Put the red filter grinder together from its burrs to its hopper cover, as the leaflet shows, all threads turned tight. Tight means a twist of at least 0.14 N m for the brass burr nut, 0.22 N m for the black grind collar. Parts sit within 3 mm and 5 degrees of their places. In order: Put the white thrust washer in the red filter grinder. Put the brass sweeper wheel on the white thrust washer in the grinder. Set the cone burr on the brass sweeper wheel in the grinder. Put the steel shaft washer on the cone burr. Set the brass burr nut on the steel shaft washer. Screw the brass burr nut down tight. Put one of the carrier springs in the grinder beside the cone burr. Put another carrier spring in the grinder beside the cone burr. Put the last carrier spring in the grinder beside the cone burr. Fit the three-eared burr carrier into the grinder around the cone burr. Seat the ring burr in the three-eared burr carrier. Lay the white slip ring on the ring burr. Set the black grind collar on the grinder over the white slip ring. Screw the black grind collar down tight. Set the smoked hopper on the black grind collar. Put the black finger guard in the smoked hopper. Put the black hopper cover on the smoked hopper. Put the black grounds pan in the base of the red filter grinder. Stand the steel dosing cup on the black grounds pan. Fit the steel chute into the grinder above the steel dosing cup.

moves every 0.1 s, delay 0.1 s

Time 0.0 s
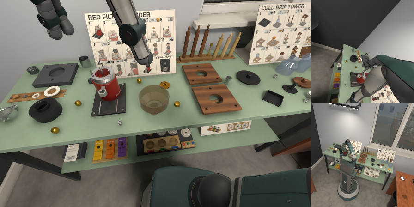C551 R483513285500600500412500547096t515488623i521606624m504606625e560530248 E507552

hold
R500499500
R500497500e500497500
R500493500e501493500
R500490500e501489500
R500487500e501487500
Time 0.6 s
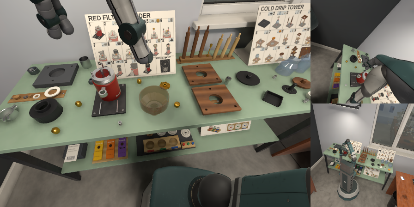C551 R483513285500600500412500547096t515488623i521606624m504606625e560530248 E507552

R500484500e501484500
R501481500e500481500
R500478500e499480501
R500476500e496479502
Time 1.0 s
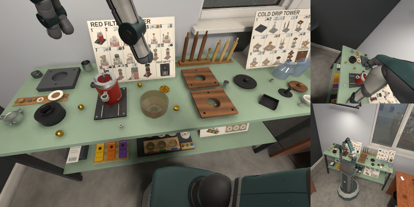C551 R483513285500600500412500547096t515488623i521606624m504606625e560530248 E507552

R500476500e496479502
R500478500e499480501
R500479500e500479500
R500480500e501479499
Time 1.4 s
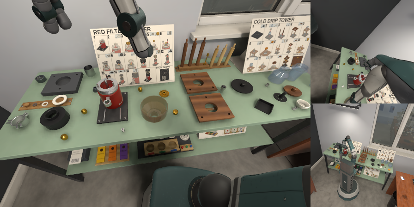C551 R483512285500600500412500547096t515488623i521606624m504606625e559530249 E507552

R500478500e500479500
R500478500e499479500
R500480500e501479500
R501480500e501480499
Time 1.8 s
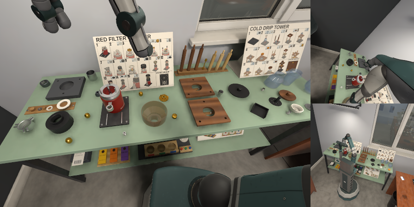C551 R483511285500600500412500547096t515488623i521606624m504606625e559530249 E507552

R501480500e501480500
R500479500e499480500
R500479500e500480500
R500480500e501480500
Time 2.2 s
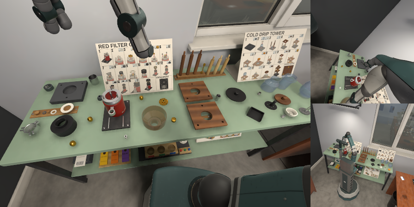C551 R483511285500600500412500547096t515488623i521606624m504606625e559530249 E507552

R500481500e501480499
R500479500e500480500
R500479500e500479500
R500480500e501479500
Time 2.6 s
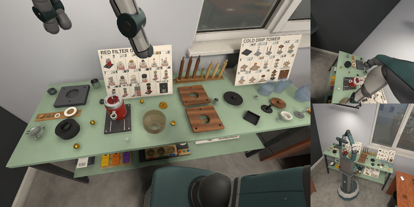C551 R483512285500600500412500547096t515488623i521606624m504606625e559529249 E507552

R500480500e501480499
R500478500e499479500
R500479500e500479500
R500479500e500479500
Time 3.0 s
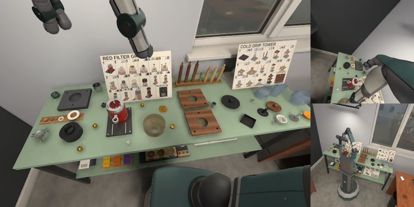C551 R483512285500600500412500547096t515488623i521606624m504606625e559530249 E507552

R501479500e500480500
R500480500e500480500
R500480500e500480500
R500480500e501480500
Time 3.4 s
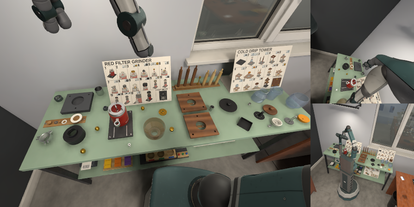C551 R483512285500600500412500547096t515488623i521606624m504606625e559530249 E507552

R500480500e500479500
R500479500e500479500
R500479500e500479500
R500480500e501479499
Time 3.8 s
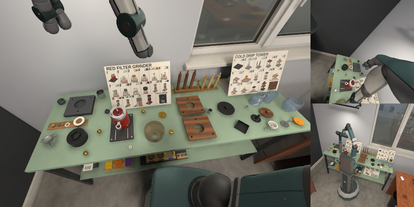C551 R483512285500600500412500547096t515488623i521606624m504606625e559530249 E507552

R501479500e501479500
R501479500e500479500
R500479500e500480500
R500479500e500480500
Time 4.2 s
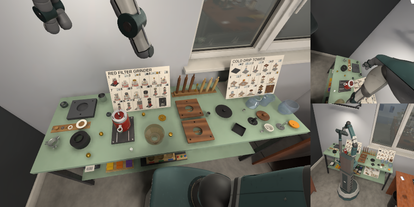C551 R483512285500600500412500547096t515488623i521606624m504606625e559530249 E507552

R500480500e500480500
R500480500e500480500
R500481500e501480500
R500482500e502480499
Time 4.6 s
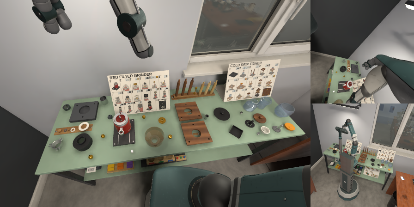C551 R483512285500600500412500547096t515488623i521606624m504606625e559530249 E507552

R500485500e504481498
R500488500e504484498
R500491500e502489499
R500494500e500494500
